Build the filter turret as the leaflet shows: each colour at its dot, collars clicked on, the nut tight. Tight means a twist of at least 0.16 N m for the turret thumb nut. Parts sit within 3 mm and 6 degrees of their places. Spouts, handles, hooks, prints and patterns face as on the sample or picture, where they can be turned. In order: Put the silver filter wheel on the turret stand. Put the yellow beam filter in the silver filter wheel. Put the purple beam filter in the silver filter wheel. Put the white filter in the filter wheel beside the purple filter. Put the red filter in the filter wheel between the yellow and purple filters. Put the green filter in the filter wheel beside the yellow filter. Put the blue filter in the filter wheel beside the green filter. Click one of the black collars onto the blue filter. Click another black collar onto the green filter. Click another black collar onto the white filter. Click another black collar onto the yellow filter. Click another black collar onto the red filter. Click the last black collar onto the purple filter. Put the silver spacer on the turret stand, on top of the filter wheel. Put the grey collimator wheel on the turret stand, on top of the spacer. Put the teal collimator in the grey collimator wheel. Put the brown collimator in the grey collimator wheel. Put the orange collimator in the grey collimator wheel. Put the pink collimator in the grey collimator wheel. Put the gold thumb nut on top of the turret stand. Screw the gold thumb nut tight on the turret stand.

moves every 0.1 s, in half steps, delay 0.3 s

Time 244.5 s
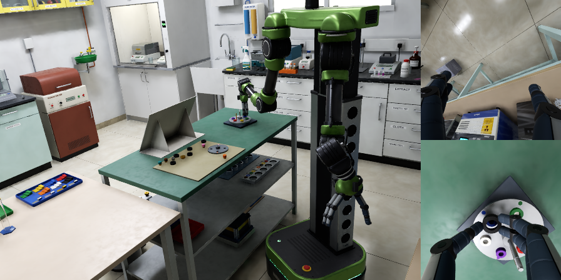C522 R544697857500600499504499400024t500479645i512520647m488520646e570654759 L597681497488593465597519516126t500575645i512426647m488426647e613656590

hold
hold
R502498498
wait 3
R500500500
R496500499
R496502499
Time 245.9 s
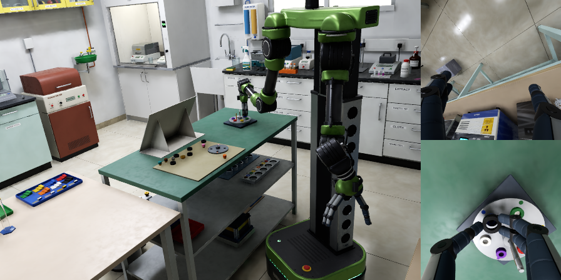C522 R544698857500600500504500400024t500479645i512520647m488520646e570654758 L597681497488593465597519516126t500575645i512426647m488426647e613656590

Rt500498500i500502500m500502500
Rt500498500i500503500m500503500
Rt500498500
hold
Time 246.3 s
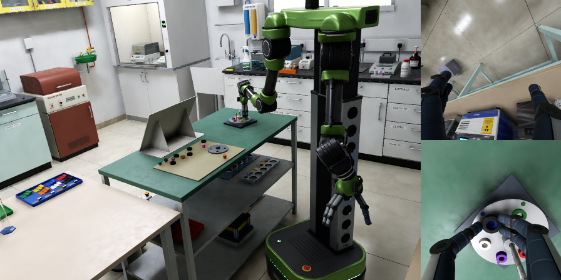C522 R544700857500600499504499400025t500478645i512521647m488520646e570654758 L597681497488593465597519516126t500575645i512426647m488426647e613656590

Ri500502500m500501500
Rt500499500m500501500
R502490500t500499501
R502476500
R501468506504500501500m500501501
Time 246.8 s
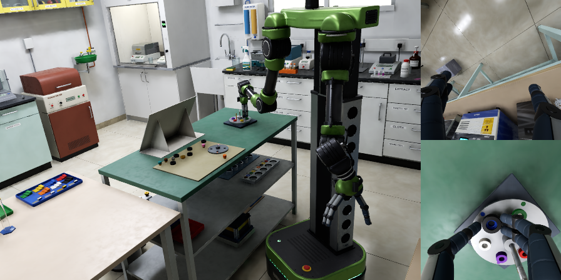C522 R544700857500600500504500400032t500475645i512524647m488524646e570654758 L597681497488593465597519516126t500575645i512426647m488426647e613656590

R501470518510500500500m500501500
R501482527512500500500
R501492531
R501504527
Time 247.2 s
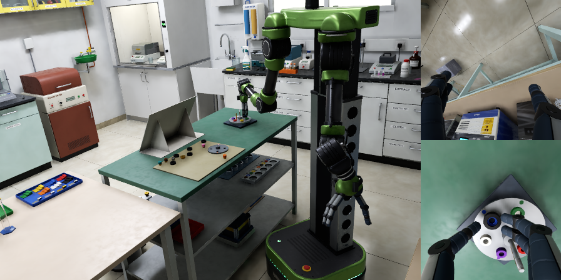C522 R544697858500600501504501400034t500474646i512525647m488525647e570654758 L597681497488593465597519516126t500575645i512426647m488426647e613656590

R503512519
R503520509
R502526502
R502532500
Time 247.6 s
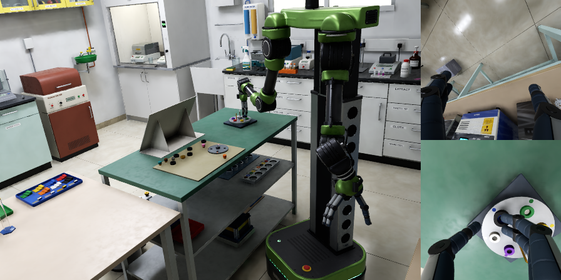C522 R544696862500600505504505400034t500474646i512525647m488525646e569653760 L597681497488593465597519516126t500575645i512426647m488426647e613656590

R502540498
R502544500m500501501
R502542500m500502502
Ri500503503
